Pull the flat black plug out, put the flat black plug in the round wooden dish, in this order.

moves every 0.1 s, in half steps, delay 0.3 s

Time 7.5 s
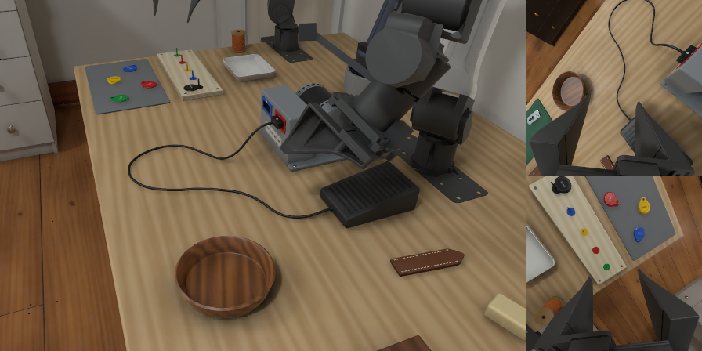C536 R446587529477593472403474495075 L512588383444583497554540574075

hold
L499498501499504499500
L498496506496510496496
L495490514493522493500
L490486523489536488496
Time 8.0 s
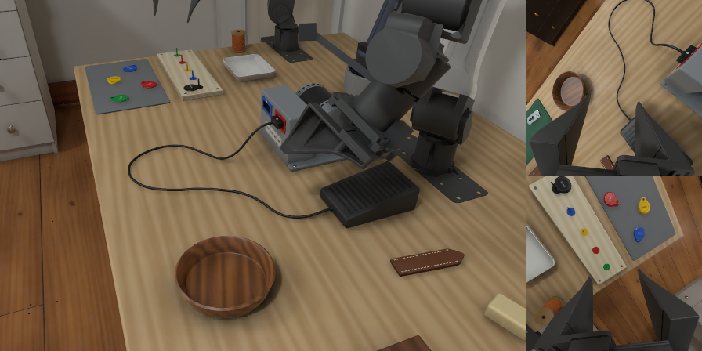C536 R446587529477593472403474495075 L512588384444583497555540574075

L488484532485548484500
L488484535482556481497
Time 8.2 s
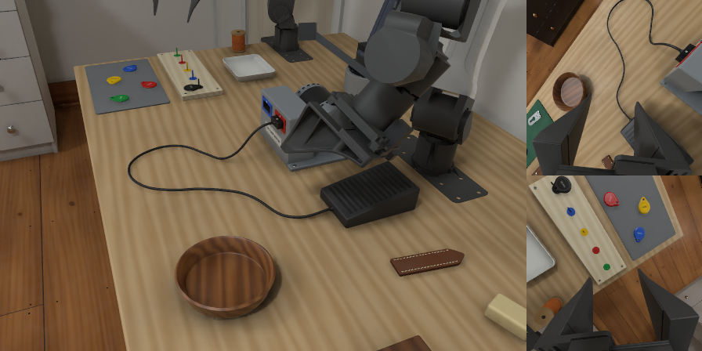C536 R446587529477593472403474495075 L512588384445583498557540572071

L489484539482560481500
L489488539482562481496
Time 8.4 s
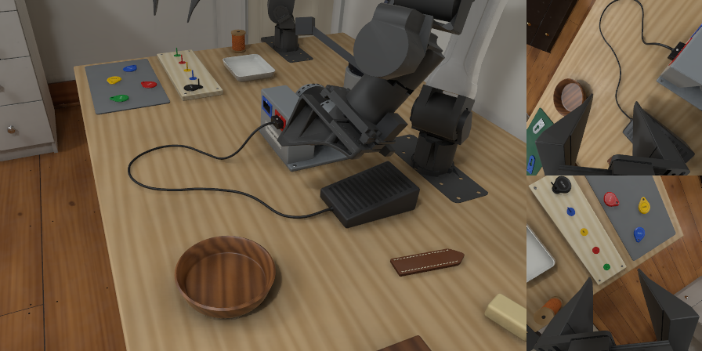C536 R446587529477593472403474495075 L511587386448585502566540563067

L488488540481562483500
L488490538482564484497
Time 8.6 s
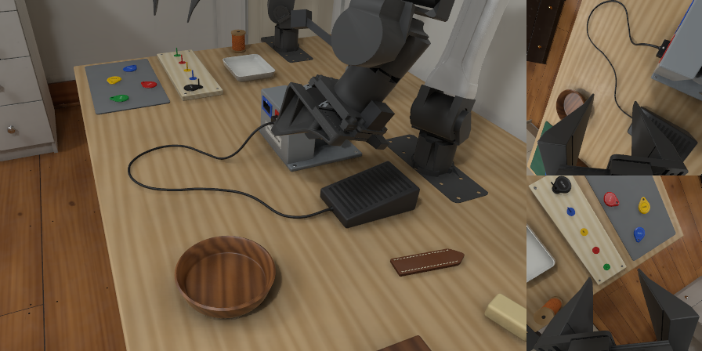C536 R446587529477593472403474495075 L510585390453588505578539549064

L489490536482564484500
L491494535482564484497
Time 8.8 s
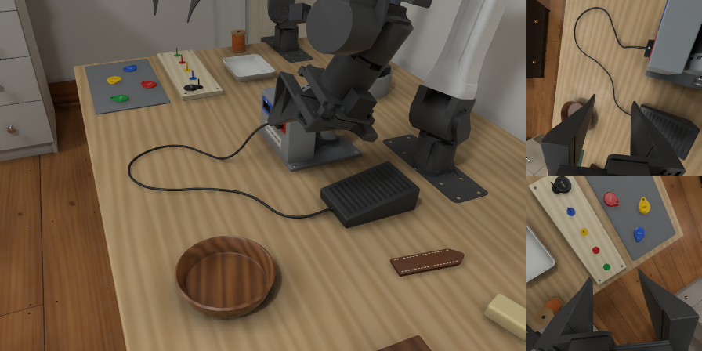C536 R446587529477593472403474495075 L509584393459591509588537531060

L492496536484564485500
L491496537485564484497
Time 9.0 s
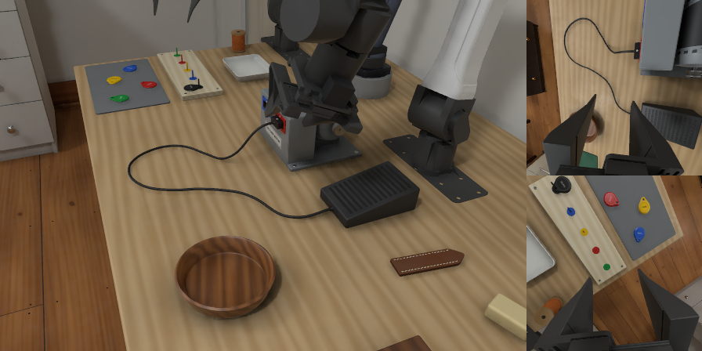C536 R446587529477593472403474495075 L508583396465593511593534512057

L492496536485564484500
L491498535486566485496
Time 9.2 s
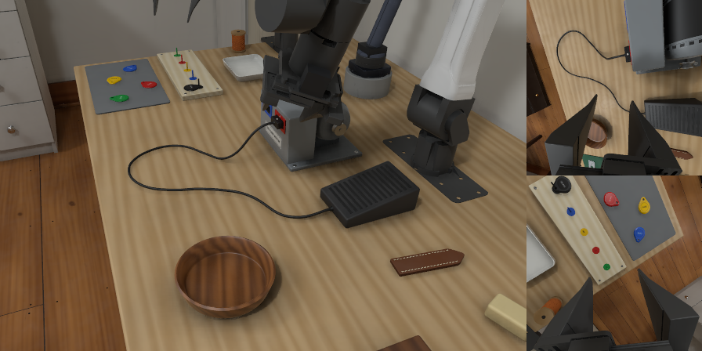C536 R446587529477593472403474495075 L507583399472595512595529492054

L491500535485566487500
L489504536485566487497
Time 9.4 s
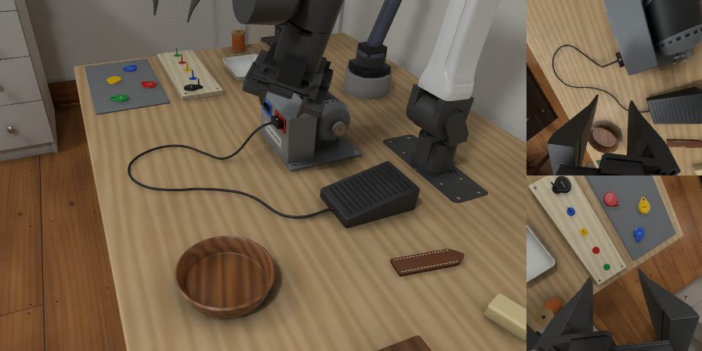C536 R446587529477593472403474495075 L506583402478597513593524473051

L489506536486564485500
L488508535488564487500
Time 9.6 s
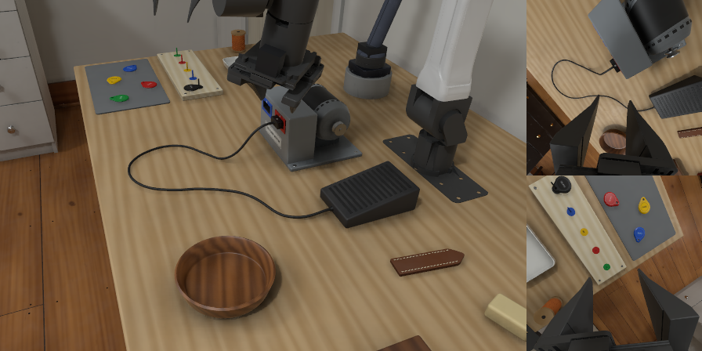C536 R446587529477593472403474495075 L506583405485598512587519454047

L488508532488562487500
L489508530489560488496
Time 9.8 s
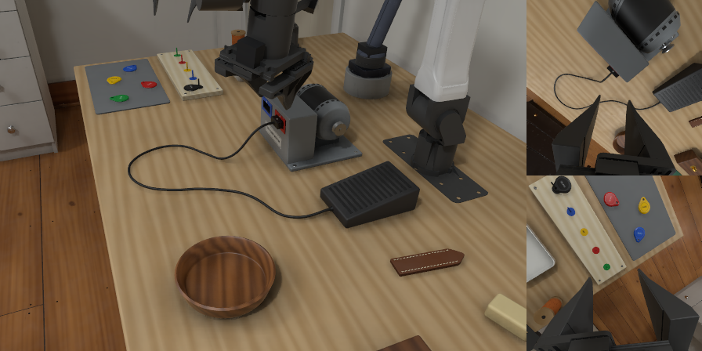C536 R446587529477593472403474495075 L505583409491599510577513437044

L490508526491550489500
L494508519494538492500
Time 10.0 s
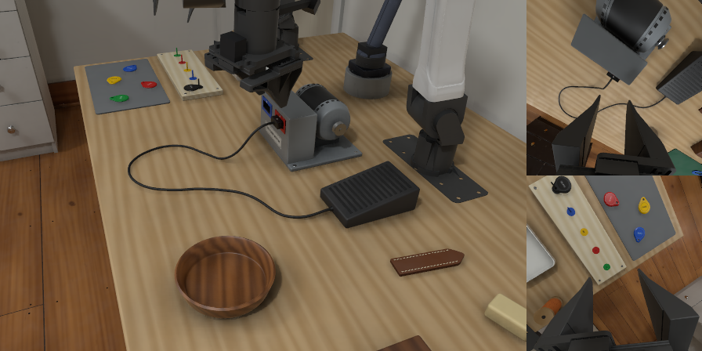C536 R446587529477593472403474495075 L504584411497600508564508424044

L495506512497524495500
hold
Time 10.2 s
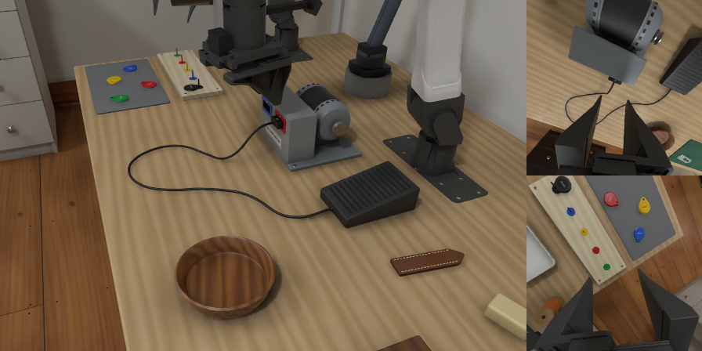C536 R446587529477593472403474495075 L503584414501600505550504414040

L496500502499506499500
hold
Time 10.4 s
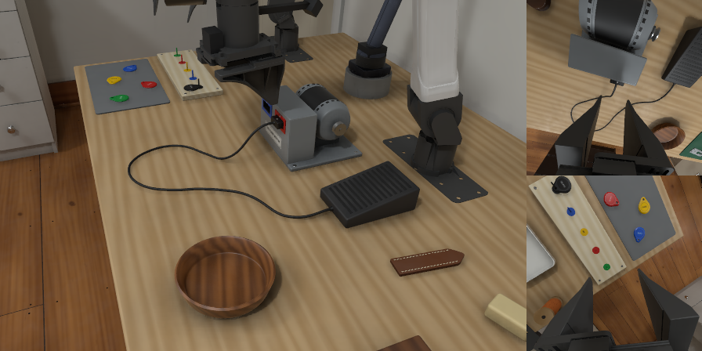C536 R446587529477593472403474495075 L503585416504600503541501409040

hold
hold
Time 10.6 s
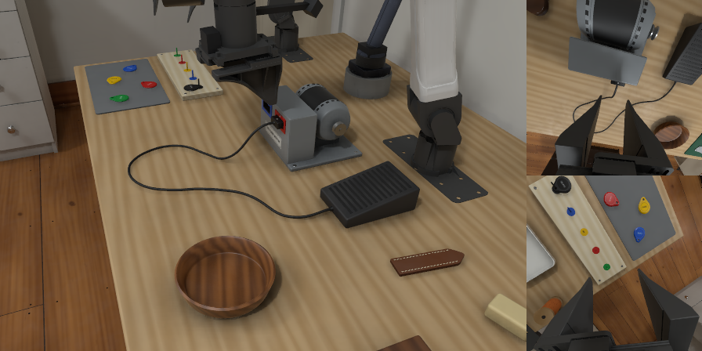C536 R446587529477593472403474495075 L502585416505600503538501408040

L504514501497504500500
L510528501497506500500
